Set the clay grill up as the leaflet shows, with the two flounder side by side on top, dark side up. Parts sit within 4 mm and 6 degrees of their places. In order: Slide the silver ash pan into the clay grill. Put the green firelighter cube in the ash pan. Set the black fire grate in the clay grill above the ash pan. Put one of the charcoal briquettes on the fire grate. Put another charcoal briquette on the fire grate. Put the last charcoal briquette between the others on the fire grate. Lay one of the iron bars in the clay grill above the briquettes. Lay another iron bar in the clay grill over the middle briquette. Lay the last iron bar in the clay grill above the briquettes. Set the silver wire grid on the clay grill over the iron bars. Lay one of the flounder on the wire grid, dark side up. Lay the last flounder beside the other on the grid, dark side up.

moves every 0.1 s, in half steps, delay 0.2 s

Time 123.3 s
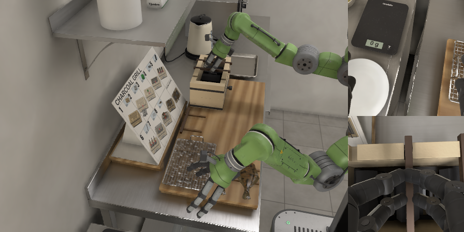C539 R537698578456589512527500596000t518492640i518504642m482514646r482494646e630670540 L509698403436577504506500600126t518574647i518426647m482426647r482574647e607697417

Rt500494502i500511503m500501500r500490501
Rt500500501i500502500m500501500r500496500
Rt500502501i500498500r500500501
Rt500503501i500497500r500502500
R502500498i500497500m500499500r500501500
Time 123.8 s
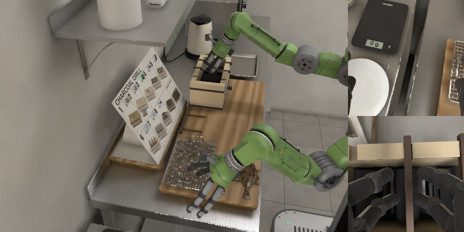C539 R537698578456589512527500596027t518479645i518521648m482516647r482483647e630670540 L509698403436577504506500600126t518574647i518426647m482426647r482574647e607697417

Rt500502501
R502500498t500502500i500498499
hold
Ri500498499m500498499
R502498500t500501500i500499500
R502484500
R502468498m500497499
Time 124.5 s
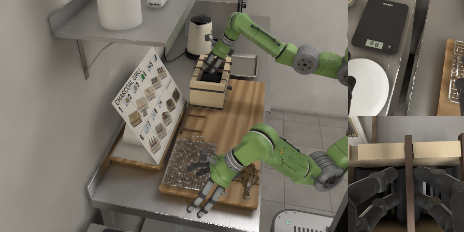C539 R537698578456589512527500596018t518483646i518517647m482517647r482484647e630670539 L509698403436577504506500600126t518574647i518426647m482426647r482574647e607697417

R497454488506494500500t500501500i500499500
R490450475512486501500m500499500
R483458463516480501500m500501500
R479468454520476503500
R476474448524472506500
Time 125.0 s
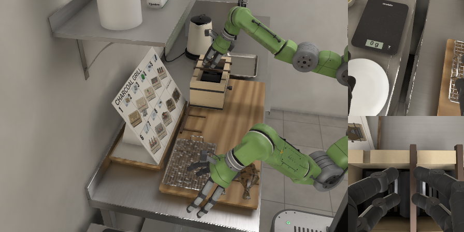C539 R536690575455588514522496597016t518484646i518516647m482514646r482484647e629666539 L509698403436577504506500600126t518574647i518426647m482426647r482574647e607697417

R476478446524470508500
R476484446519470509500
R476490446517468509500
R474500448512466507500
R475512452508464505500
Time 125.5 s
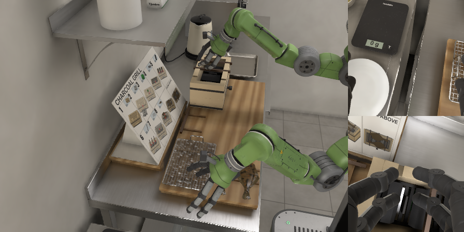C539 R529683562446582519498477597016t518484646i518516647m482516646r482484647e628668532 L509698403436577504506500600126t518574647i518426647m482426647r482574647e607697417

R475520454504464502500
R477526454500462502500
R479530456498462500500
R479536460498462498500
R479538460498462496500e473506508 Le498498500
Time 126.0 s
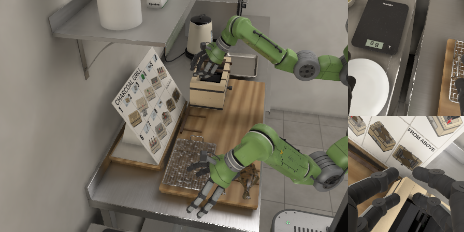C539 R521687548439579505467469589016t518484646i518516647m482516646r482484647e627671530 L509698403436577504506500600126t518574647i518426647m482426647r482574647e607697417

R479540462496464494500e471502508
R481542463497464492500e467494508
R480544465497464492500e465490508
R480546465497464492500e459488509
R480546465497464490500e453488507 Le498498500
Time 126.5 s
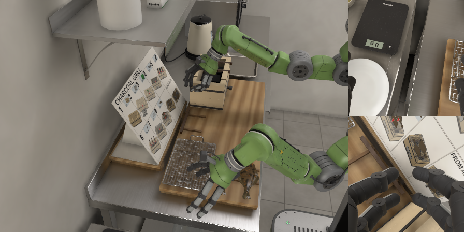C539 R515698536446582483437474573016t518484646i518516647m482516646r482484647e620672532 L509698403436577504506500600126t518574647i518426647m482426647r482574647e608697417

R482548465497464488500
R482550467499464488500
R482546471499468490500
R484540473499472490500
R489530479501478492500
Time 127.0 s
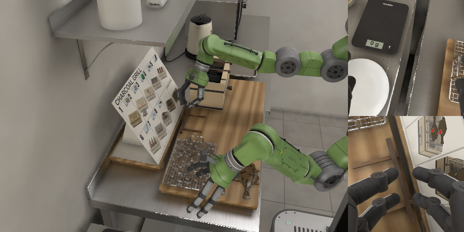C539 R509712526464587465414483548016t518484646i518516647m482516646r482484647e607667533 L509698403436577504506500600126t518574647i518426647m482426647r482574647e608697417

R495520486500486496500
R500508494500492498500
R504500498
hold
hold
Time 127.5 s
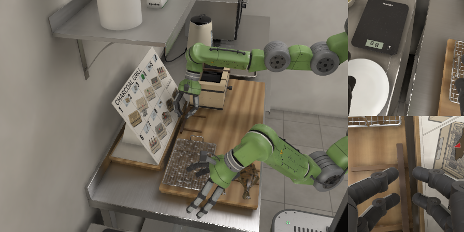C539 R506719520477588460406489532016t518484646i518516647m482516646r482484647e597661533 L509698403436577504506500600126t518574647i518426647m482426647r482574647e608697417

hold
hold
hold
R504498502
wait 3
R506508502
R506518500500502502500
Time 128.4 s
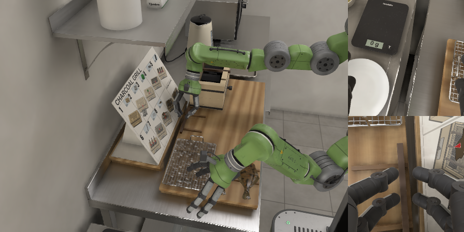C539 R506719521477588460405489531016t518484646i518516647m482516646r482484647e598661533 L509698403436577504506500600126t518574647i518426647m482426647r482574647e608697417

R506526500
R504524500
R504522500
R504518502
hold
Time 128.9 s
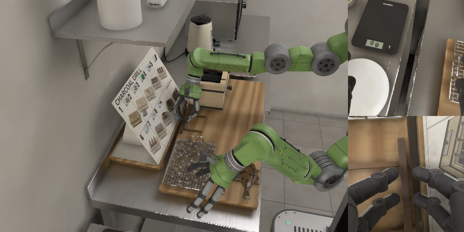C539 R507725521476588460406489532016t518484646i518516647m482516646r482484647e598664533 L509698403436577504506500600126t518574647i518426647m482426647r482574647e608697417

hold
R504498500
Rt500504500i500495500m500496500r500505500
hold
Rt500504500i500495500r500505500
Rt500504501i500494500m500496501r500505500
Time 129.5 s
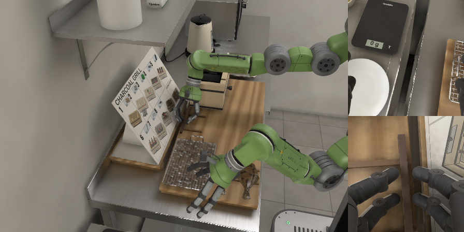C539 R507727521476588460406489532014t518485646i518515647m482515646r482485647e598665533 L509698403436577504506500600126t518574647i518426647m482426647r482574647e608697417

Rt500504501i500495500m500500501r500501500
Rt500505500i500494500m500501500
Rt500505498i500494497m500491497r500508497
Rt500518489i500475484m500470484r500529484
Rt500524484i500467476m500462476r500537476
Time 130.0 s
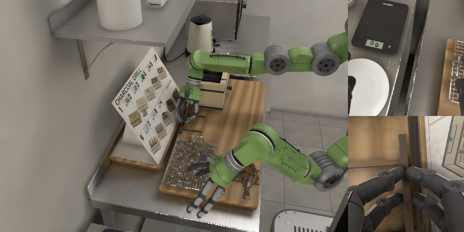C539 R507727521476588460406489532000t518491647i518507647m482513648r482489647e598665533 L509698403436577504506500600126t518574647i518426647m482426647r482574647e608697417

Rt500516491i500476486m500472485r500528485
Rt500508496i500486493m500482492r500518492
Rt500500499i500497498m500492497r500509497
Rt500499500i500500499m500495498r500506498
R504490500t500499499 Lt500494500i500506500m500506500r500494500
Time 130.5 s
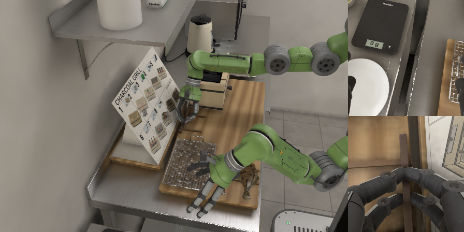C539 R507727521476588460406489532000t518494645i518505645m482511647r482490647e598665533 L509698403436577504506500600126t518574647i518426647m482426647r482574647e608697417

R504474500 Lt500489500i500511500m500511500r500489500
R502454500t500501499 Lt500489500i500512500m500512500r500489500
R504438500t500517491i500476486m500470484r500530483 Lt500491500i500511500m500511500r500489500
R504428500t500532477i500458464m500452461r500548460 Lt500494500i500511500m500511500r500489500
R504424500t500535471i500455454m500448450r500552449 Lt500495500i500511500m500511500r500489500
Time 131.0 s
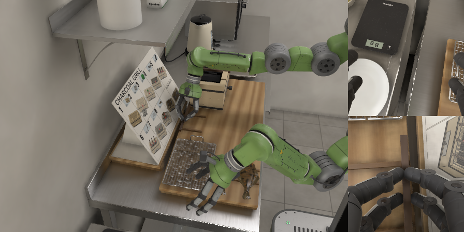C539 R507722521476588460406489532000t518492645i518506645m482512647r482490647e599663533 L509698403436577504506500600111t518564647i518437647m482437647r482564647e608697417

R502424500t500529478i500461465m500453461r500547460 Lt500495500i500511500m500511500r500489500
R502424502t500523484i500468474m500459471r500542469 Lt500493500i500511500m500511500r500489500
R508432507500506500500t500517489i500475482m500466479r500535477 Lt500492500i500511500m500511500r500489500
R515440517500518500500t500510493i500483489m500474486r500527485 Lt500491500i500511500m500511500r500489500
R522452526500528498500t500504497i500493496m500482492r500518491 Lt500491500i500512500m500512500r500488500
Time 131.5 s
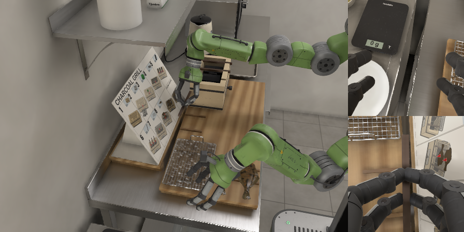C539 R507703521476588460406489532000t518494643i518503643m482510646r482491647e598654533 L509698403436577504506500600085t518554647i518453647m482453647r482547647e608697417

R526464530500534500500t500497500i500503501m500492497r500509496e530512502 Lt500491500i500512500m500512500r500488500e498498500
R528472532500536500500t500495501i500506502m500495498r500506497 Lt500492500i500512500m500512500r500488500
R528476534500538500500t500496501i500505502r500507497 Lt500490500i500513500m500513500r500487500
R526476534500538500500t500507497i500492496m500483492r500518491 Lt500488500i500513500m500513500r500487500
R526480532500536498500t500525485i500467476m500461473r500540472 Lt500488500i500506500m500506500r500494500
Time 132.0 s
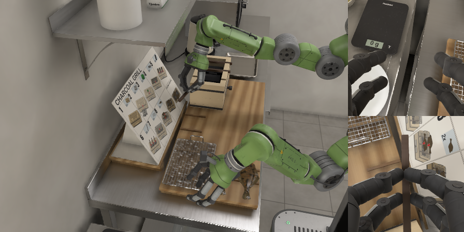C539 R511691527466588468417488555000t518490644i518506644m482511647r482489647e606655533 L509698403436577504506500600054t518540647i518470647m482470647r482530647e608697417

R524482532500536498500t500537472i500454454m500447450r500553449 Lt500487500i500505500m500505500r500494500
R524488532500538500500m500448449r500553448 Lt500493499i500503499m500503499r500497499
R526492532500538500500t500527479i500462466m500452459r500549458 Lt500488495i500520492m500520492r500480492
R526494532500536500500t500521485i500468475m500458469r500544467 Lt500497500i500501500m500501500r500499500
R526498532500536500500t500515489i500475482m500464476r500537475 Lt500495499i500507498m500507498r500493498
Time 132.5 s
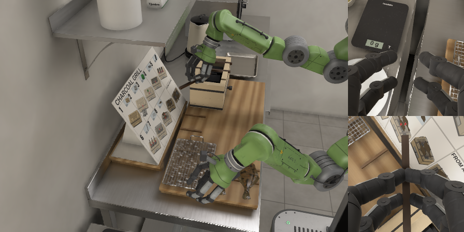C539 R517686537457588481442489580000t518495642i518504642m482509646r482491646e615657533 L509698403436577504506500600024t518522647i518482647m482482647r482518647e608697417

R526500532500538500500t500509494i500483489m500471484r500530483 Lt500484494i500519490m500519490r500481490
R526504532500538500500t500503498i500492496m500480491r500521490 Lt500500501i500494502m500494502r500506502
R524506532500538500500t500497501i500501501m500489496r500512495
R524508532500538498500t500494503i500507504m500495498r500506498
R524508532500536498500
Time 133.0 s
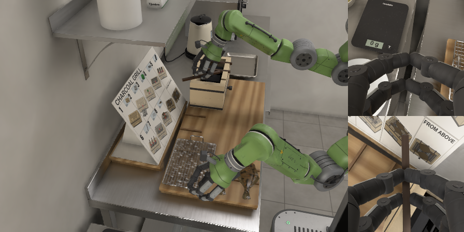C539 R523686546453588497473489596000t518493641i518504642m482510646r482490647e623660532 L509698403436577504506500600000t518510643i518497642m482494643r482506643e608697417

R524510532500538500500t500506498i500493497m500483492r500518492
R524514532502538500500t500525485i500467476m500460473r500540472
R524514532502536500500t500537471i500453453m500447449r500553448
R522512528500532500500t500533473i500458456m500447448r500553447
R518510523500526500500t500527480i500463467m500452459r500549457
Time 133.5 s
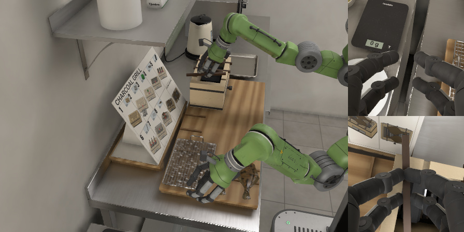C539 R529690555455588514508489599000t518493642i518504642m482510646r482490647e627662531 L509698403436577504506500600017t518517646i518484647m482484647r482516647e608697417

R513508517500520500500t500521485i500469475m500458468r500544466
R509504511500512500500t500515490i500476483m500464476r500537475
Rt500509495i500484490m500471484r500530483
Rt500503498i500492496m500480490r500522489
Rt500497502i500501502m500489496r500512495
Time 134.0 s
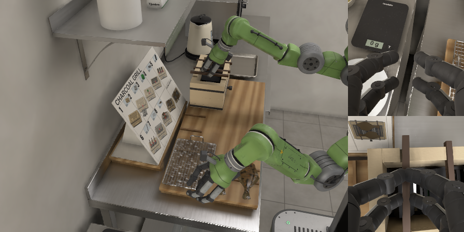C539 R533693561459588523530489595000t518494641i518504642m482510646r482491647e629664530 L509698403436577504506500600017t518517646i518484647m482484647r482516647e608697417

Rt500494503i500507504m500495498r500506498
Rt500495502
Rt500504499i500495498m500486494r500515493
Rt500524487i500468478m500462475r500538474
Rt500537473i500453455m500448452r500552450
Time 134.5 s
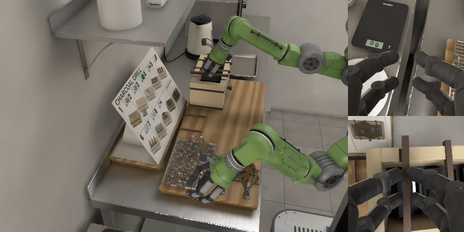C539 R533693561459588523530489595005t518488644i518509645m482511647r482489647e629663530 L509698403436577504506500600017t518517647i518484647m482484647r482516647e608697417

Rt500533473i500458456m500448449r500553448
Rt500526479i500463466m500452459r500548458
R504500500t500520485i500469475m500458469r500543468
R504504498500494500500t500514490i500476483m500465477r500536476
R504506496500492500500t500508495i500484490m500472484r500529484e498514502 Le498498500
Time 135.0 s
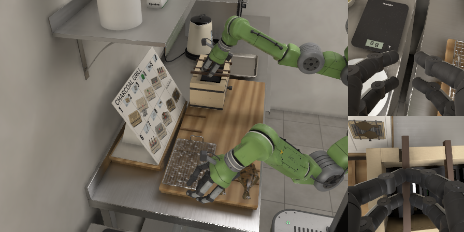C539 R533693561459588523530489595000t518495641i518504642m482509646r482491646e629663530 L509698403436577504506500600017t518517647i518484647m482484647r482516647e608697417

R504510498t500502498i500493496m500481490r500520490e498516502
R502512498t500496502i500502502m500490496r500511496e496516500 Le498498500
R502512500t500494503i500507504m500495498r500506498e496516502 Le498496500
R504510500e496514502 Le500496500
R506506504t500511495i500485492m500476488r500525487e496512502 Le500496500
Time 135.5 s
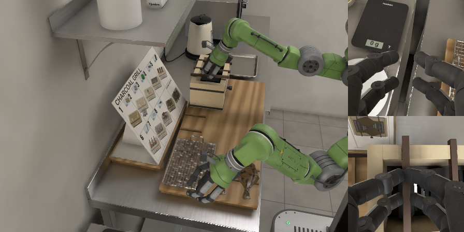C539 R533695560459588522526489596000t518492642i518504642m482511646r482490647e630667530 L509698403436577504506500600017t518517647i518484647m482484647r482516647e608697417

R504500506t500530481i500461469m500455466r500545465e496508504 Le500496500
R504500502t500538469i500453449m500445444r500554442
R502502500t500531476i500459459m500449452r500552450
R502504498t500525481i500464468m500453461r500547460
R502506500t500521484i500468473m500456466r500544465
